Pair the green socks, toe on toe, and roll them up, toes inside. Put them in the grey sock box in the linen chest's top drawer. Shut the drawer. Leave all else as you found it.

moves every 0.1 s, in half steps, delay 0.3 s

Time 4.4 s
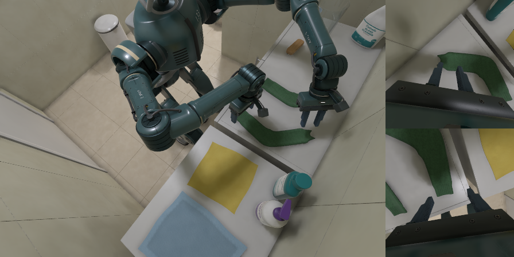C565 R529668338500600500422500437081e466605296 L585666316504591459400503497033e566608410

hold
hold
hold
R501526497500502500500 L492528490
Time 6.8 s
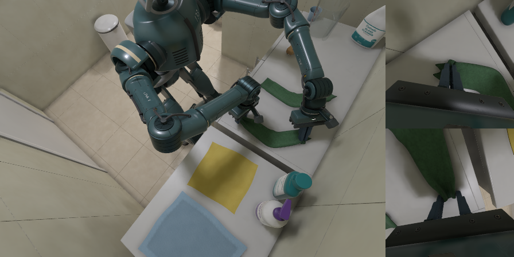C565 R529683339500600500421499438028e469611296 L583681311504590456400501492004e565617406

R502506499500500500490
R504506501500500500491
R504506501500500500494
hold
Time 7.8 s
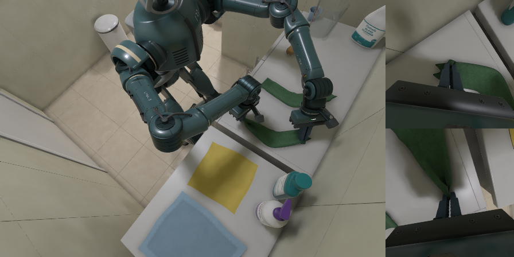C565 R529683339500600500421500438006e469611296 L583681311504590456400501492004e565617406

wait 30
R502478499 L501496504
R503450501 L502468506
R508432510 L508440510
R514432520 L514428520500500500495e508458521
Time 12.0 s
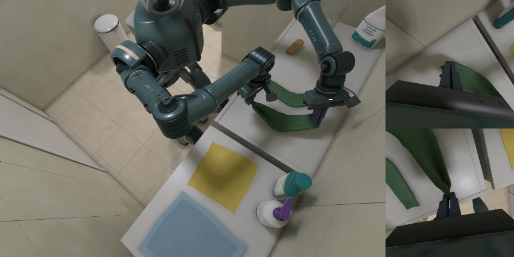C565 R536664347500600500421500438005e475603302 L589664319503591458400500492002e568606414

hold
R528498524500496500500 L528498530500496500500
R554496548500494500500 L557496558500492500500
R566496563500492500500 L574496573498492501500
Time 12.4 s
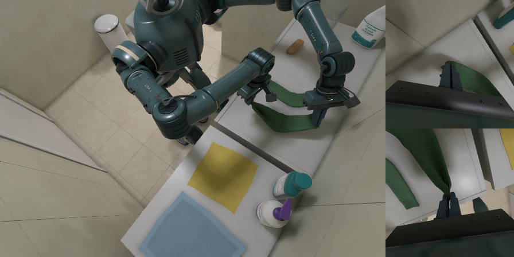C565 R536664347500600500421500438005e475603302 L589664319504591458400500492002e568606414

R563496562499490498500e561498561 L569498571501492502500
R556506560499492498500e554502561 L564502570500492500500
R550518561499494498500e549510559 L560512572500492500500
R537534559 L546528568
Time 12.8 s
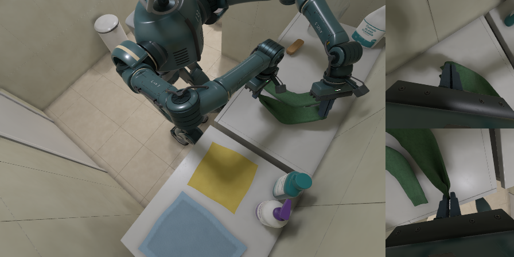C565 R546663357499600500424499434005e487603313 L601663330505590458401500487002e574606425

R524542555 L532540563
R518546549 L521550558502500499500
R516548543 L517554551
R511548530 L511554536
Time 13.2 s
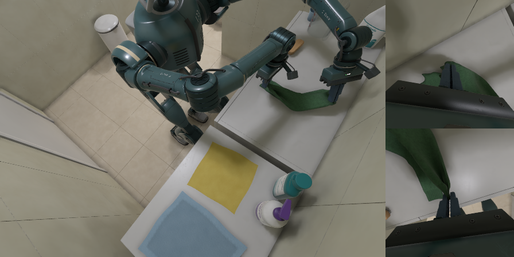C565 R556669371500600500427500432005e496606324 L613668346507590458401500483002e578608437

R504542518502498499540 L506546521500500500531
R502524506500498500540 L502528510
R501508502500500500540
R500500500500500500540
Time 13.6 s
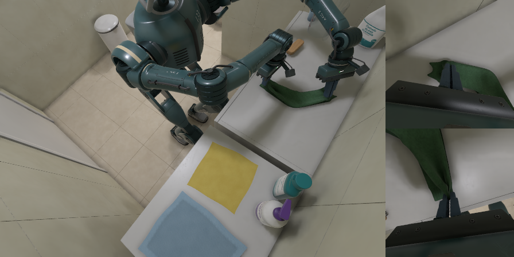C565 R558679378500600500427500432007e501612330 L616679355507591458401500483007e580613444

R500500500500500500535
R500500500
hold
hold
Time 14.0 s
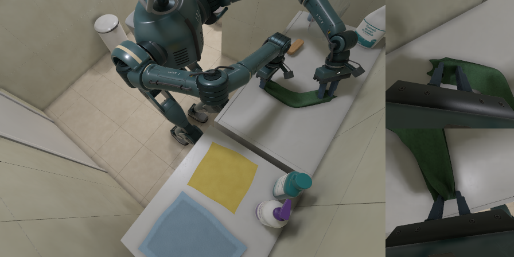C565 R558680378500600500427500431038e501613330 L616680355507591458401500483033e580613444

hold
hold
R499460498 L498488501514500503504
R499422496 L495474504527500505507
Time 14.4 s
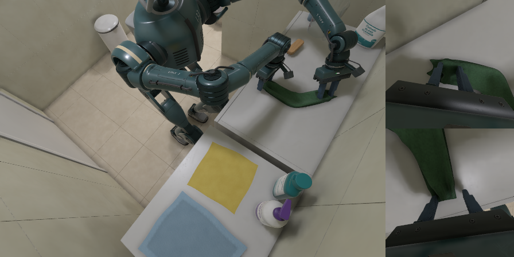C565 R558680378500600500427500431060e501613330 L616680355507591458401500483033e580613444

R492408484501500496500 L491464503534500507500
R485418469498500490505 L491466505534500507507
R474432446495500487500 L489470504532500505500
R463450428494500485507 L485476501525500504500
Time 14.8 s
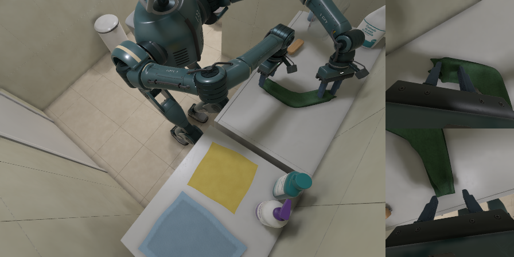C565 R557665376502600500427501431060e499606329 L615675356504597477401500483044e578610436

R456466416494500483500e428468424 L489488500513500502500
R454478410494500483504e421476424
R454482410494500483500e416486427 L501500502
R454482410495500481503e411494432
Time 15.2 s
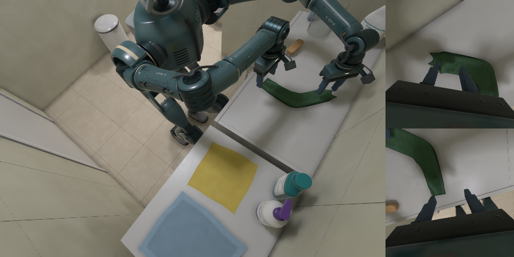C565 R550656363513599496428507431068e486598315 L612671356502600491401500483047e574608426

R454482410493500481500e405498439
R454482410494500483504e403504446
R454482410494500485500e402508453
R454482408494502485503
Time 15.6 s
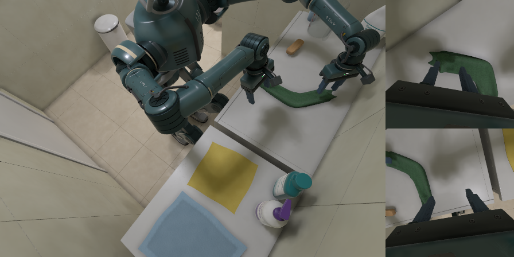C565 R540651341528595491429514431078e467596300 L612671356502600491401500483047e575608426

R452482411495502487500
R455484417496500489500
R473490448
R491496482497500499500
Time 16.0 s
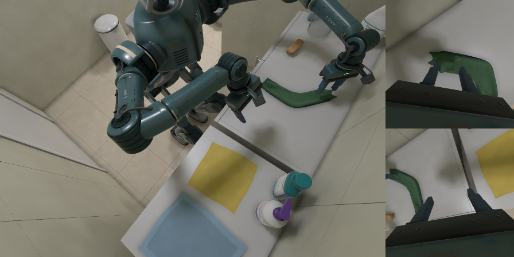C565 R530647322539591488431520430082e445599291 L612671356502600491401500483047e575608426

R502500499
hold
L502504499
L510532498
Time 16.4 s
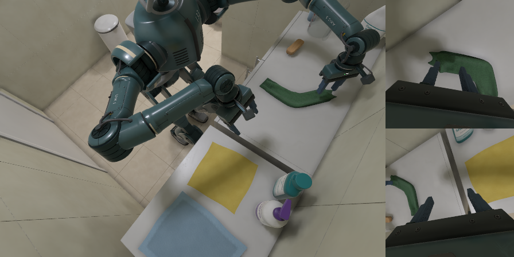C565 R528646317540591487432520430082e438601289 L612671356502600491401500483047e575608426

L516560498502498499500
L513562500
L504544501500498500500
L500522500
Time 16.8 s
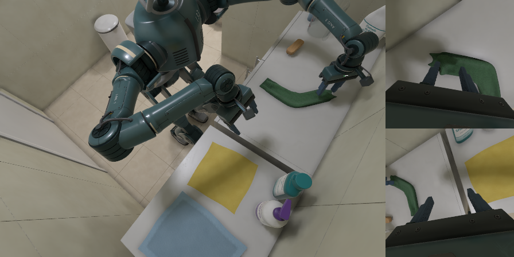C565 R527646317540591486431520430082e438601289 L614677356502600491402500483047e575612424

hold
L500512500501500502490
L499512503501500502490
L498512501500500500490
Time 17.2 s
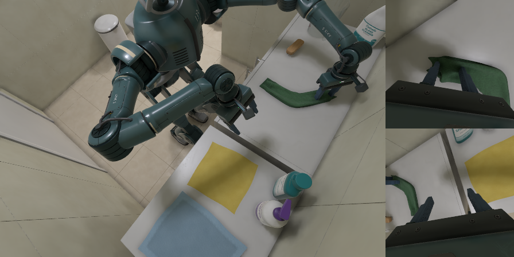C565 R527646317540591486431520430082e438601289 L615681356502600491402500482047e575614424

L498512501502500499490
L499512503503502501490
L499512503501502502490
L499512503501500502490
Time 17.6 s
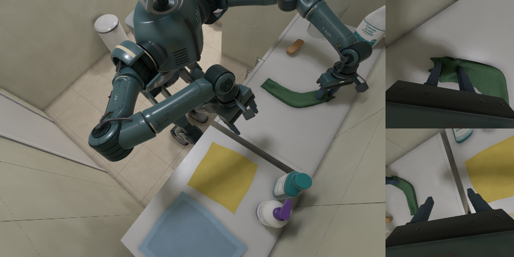C565 R527646317540591486431520430082e438601289 L615681356502600491402500482029e575614424

L498512501502500499490
L498512501502500499490
L498512501501500502494
L499512503501500502495
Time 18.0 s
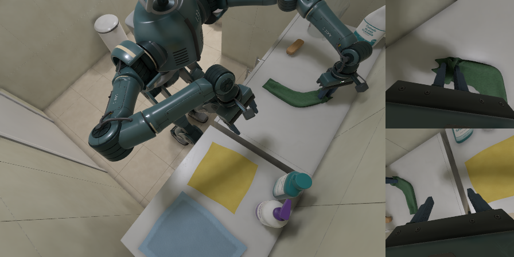C565 R527646317540591487431520430082e438601289 L615681356502600491402501482012e575614424

hold
hold
hold
hold
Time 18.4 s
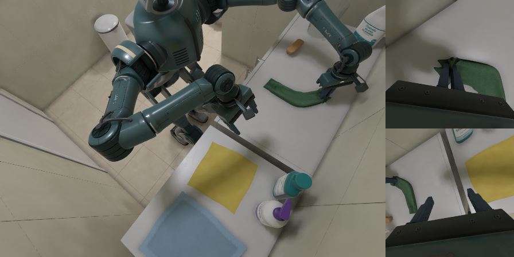C565 R527646317540591486431520430082e438601289 L615681356502600491402500482007e575614424

hold
R505500502509516497500 L494496502
R511498507521534488500 L489480504e499476509
R526492518538546475500 L484466504498492501500
R540484532555552465500 L484458504497486499500
R544478550574552464500e485526493 L486460503496482499500
R539472565586548468500e482530492 L485462501496480499500
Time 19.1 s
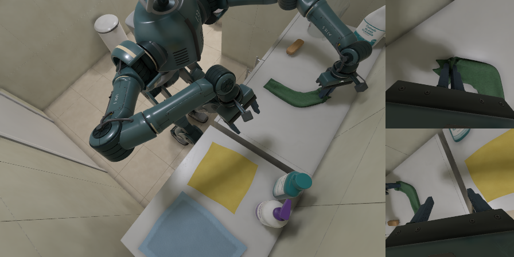C565 R529646318544589489423531445082e438602289 L613679356502600491402500482007e575610426

R526466571595544476500e478534491 L484462502494476500500
R517460570601542484500 L482462502493476498500
R512454555604540494500 L482464502493474498500
R509450542604540498500 L482464502494472500500
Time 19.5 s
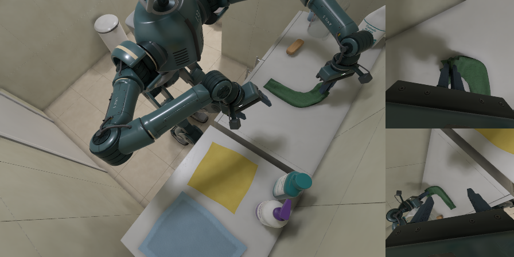C565 R538641330564575515424565503082e434609287 L610670357504599488405500468007e575604431

R506452523601542503500 L482464502492472501500
R503456508602544510500e468514499 L482464502490470502500
R498466494601544519500e467504502 L480464503490468502500
R493480488600540527500e469502503 L478466504490468502500
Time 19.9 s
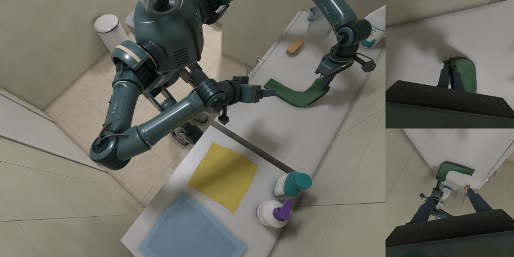C565 R540631341577549541438539568082e429615286 L606663358507599484413498450006e574598436

R487498488597538537500 L478466504490468502500
R481510490596534546500 L478468504490466502500
R480514492596532548500 L475466503488466502500
R480514492596530548500 L475468503486466503500e486468524
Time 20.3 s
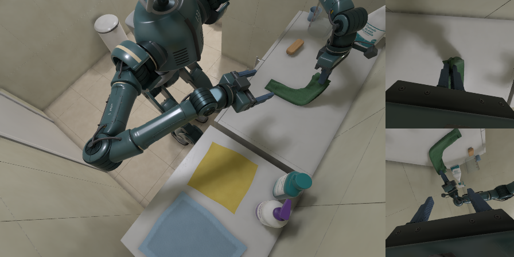C565 R540625339584530544464470588082e422616287 L601655358510597479427493432006e573592442

R482510498594528548500 L474470503487466505500
R485506499594528548500 L474470505487466505500
R490500502596528548500e487488505 L474470505487466505500e493484526
R494496502598526547500e491484503 L472470504487464505500e497492527
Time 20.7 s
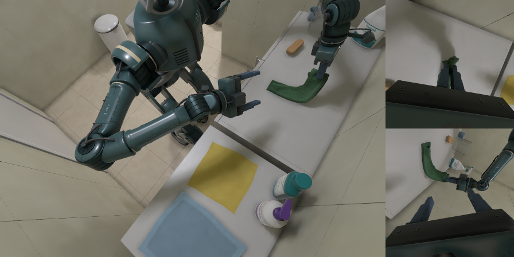C565 R535628337584529545503413549082e417616287 L596648359514595473446484417006e570586447

R498490505598526547500 L472472504486466507500
R502486506598524547500 L472472504486466507500
R502484506598522547500 L472472504485466506500
R501486504596522546500 L470472505485468506500
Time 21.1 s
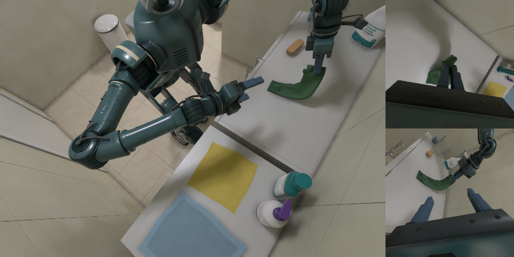C565 R533627338584525548539411478082e415613288 L590642360518593468470474408006e569583453

R503486501596522546500 L470472505486470507500
R503484501598520547500 L470472505486470507500
R504484499600520546500 L472472504486470507500
R504484499598518547500 L472472504486472509500
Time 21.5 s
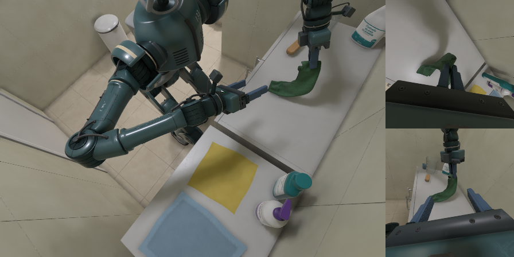C565 R534624339585520549553466422082e415611289 L584636361522590462493463407006e566579457

R504486499598516547500 L470472505486474509500
R505486496600516546500 L470472505486476507500
R504486494600516546500 L470472505486476507500e494498519
R506488493598516545500e501484504 L470472505488478507500
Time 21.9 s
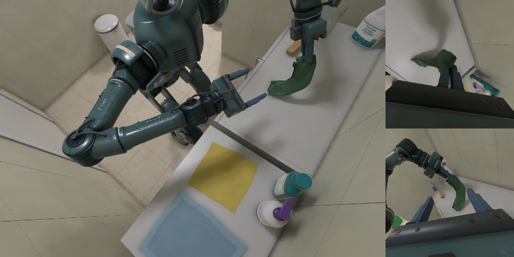C565 R534621339586514549539544419082e415609289 L578630362525587458515454413006e562575460

R506490493592514543500e501482504 L470474507488480509500
R504490492587512539500e501486504 L470470505489482506500
R504492492570510530500e499490503 L470472505489484506500
R502494495550506520500e501496502 L472476506491486505500e493496509
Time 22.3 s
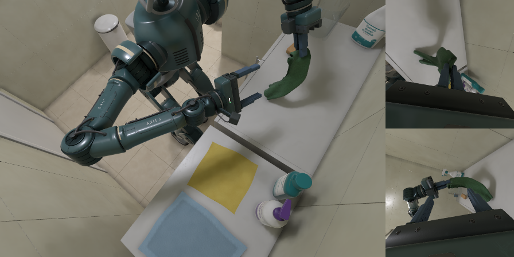C565 R536618337588509547507595469082e415606290 L571624363528584454532447421006e560573464

R502498499526502512500 L482484504495492504500e502504506
hold
hold
R499500498500502500500
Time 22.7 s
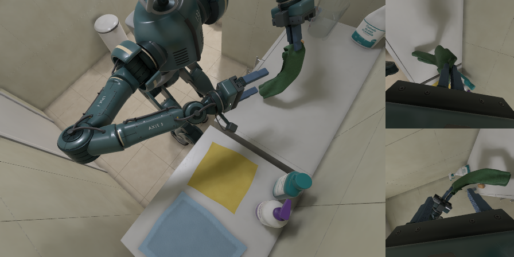C565 R536617336589506545486598515082e415605290 L565618365530582452542443430006e558571466

hold
hold
hold
R504500505505498502500
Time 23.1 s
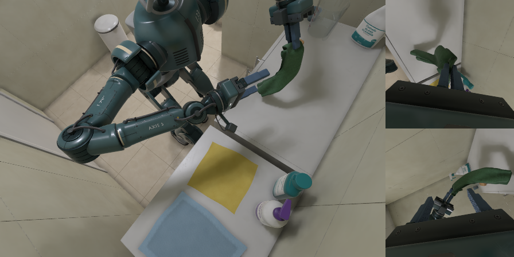C565 R536617336590506544485598516082e415605290 L565618365530582452543443430006e558572466

R512500515517496511500
R522500530531496521500
R530500542543496529500
R534504545549496535500e558462507
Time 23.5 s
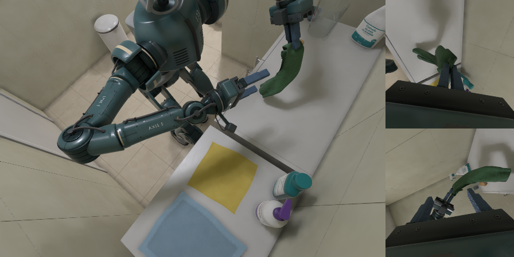C565 R537617337589506545484597519082e417603290 L565618365530582452543443430006e558572466

R531504544547498536500e555456512
R526504537539500530500e545466511
R518504525525500521500e531480508
R509502512512500509500e514490503
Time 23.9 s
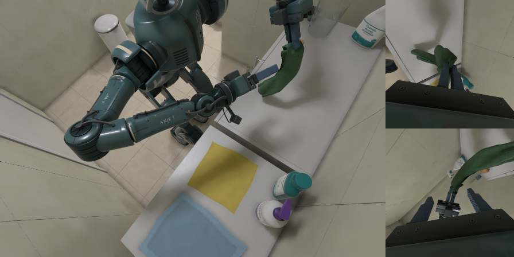C565 R543617345586511550463580546082e428596291 L565618365530582452543443430006e558572466

hold
R498502501500500500500
hold
hold
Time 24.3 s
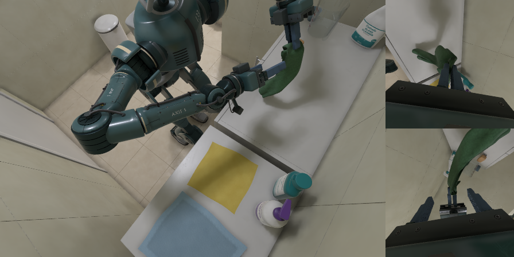C565 R547618350584514552453567558082e432593292 L565618365530582452543443430006e558572466

hold
L495500498
L470496481
L444490463
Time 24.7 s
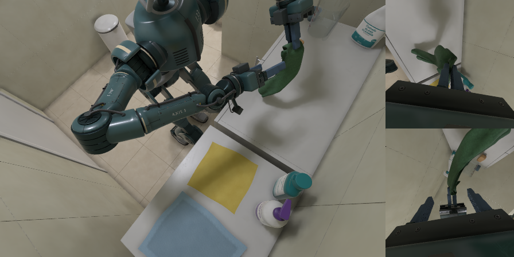C565 R546618350584514552453567558082e432593292 L565618365530582452543443430006e559572466

R499498498 L430486455
R499500498500500500484 L428488456
R500500500 L439490463498498501500
L453492470
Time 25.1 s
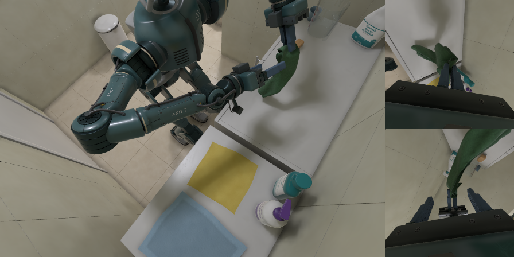C565 R546618350584514552453567558082e432593292 L557617360530582452543443430006e555567458

L472496482
hold
L500500500
R500500500500500500460
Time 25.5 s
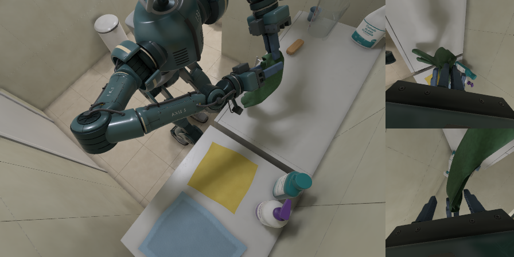C565 R546618350584514552453567558066e432593292 L545615353530582452544443430006e550563451

R500500500500500500460
R500500500500500500460
R500500500500500500460
R500500500500500500460
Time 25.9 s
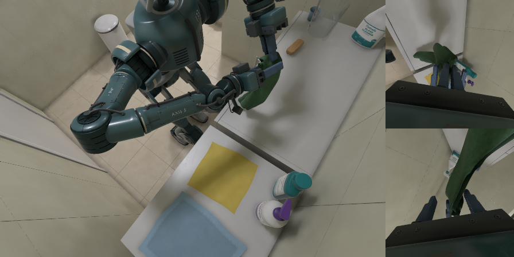C565 R546618350584514552453567558057e432593292 L545615352530582452544443430006e550563451

R500500500500500500466
hold
hold
hold
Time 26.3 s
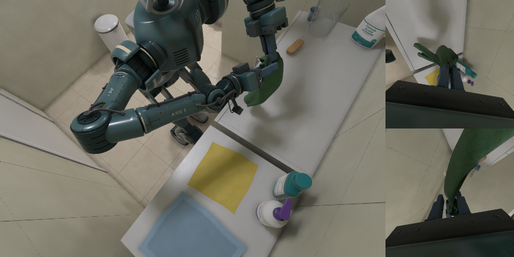C565 R546618350584514552453567558021e432593292 L545615352530582452544443430006e550563451

hold
hold
hold
L498500501502500499513
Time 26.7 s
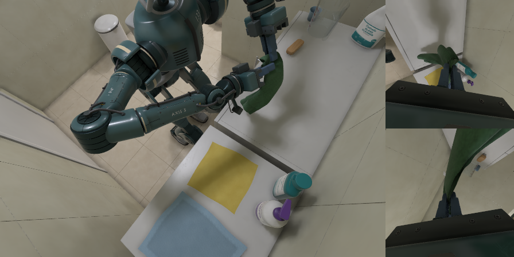C565 R546618350584514552453567558007e432593292 L545615352530582451544443430006e550563451

hold
L500500500
hold
L501498502500500500516
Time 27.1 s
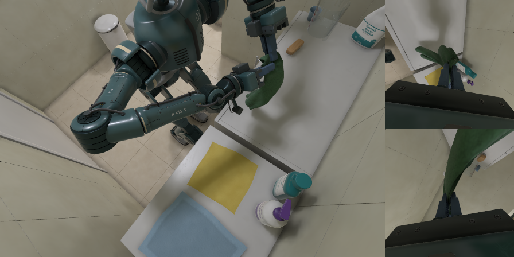C565 R546618350584514552453567558007e432593292 L545615353530582452544443430013e550563450

L497492503
R500500500481498488500 L499490504506500504521
R500500500445492467500 L507488502517500511500
R502500499418486451500 L510490498525500516517
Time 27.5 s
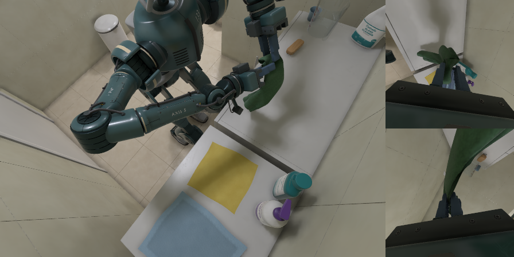C565 R546618350584514552453567558007e432593292 L545615353530582452544443430032e550563451

R502500499410486446500 L509492497528500518500
R500500500409486444500 L510490498528500518517
R499500498409486444500 L510488498528500518500
R500500500409484444500 L510488498526500518518
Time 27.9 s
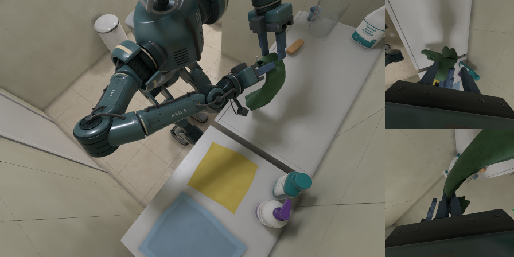C565 R547618350584514552472594520007e432597290 L546612353523590463548457423061e552564445

R500500500408486446500 L510490498526500518500
R500500500410486446500 L511488500527500516517
R500498500410486446500 L511486500527500516500
R500500500410486446500 L506490500522500513500
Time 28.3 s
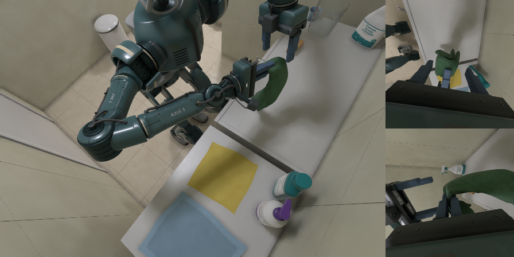C565 R546618350584514552513588455007e432600289 L548610353510598482552480417087e552567435

R500500500410486446500
R500500500410484446500
R500498500410486446500
R500500500407486445500 L502500499500500500500
